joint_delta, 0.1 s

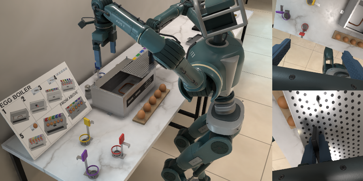R joints 113 41 -103 116 -73 85 -7, 388 -136 191, -1 0 -100, 98 -19 -1, 8. L joints -16 139 36 76 135 -108 17, 407 356 456, 0 0 -100, 0 -100 0, 110. Torso joints 373. Base. Camera -84 1220 1005, 31 -75 -59, -92 -38 -1

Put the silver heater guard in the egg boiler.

R485383510408510483512492 L501499500502500500501500 B500500500
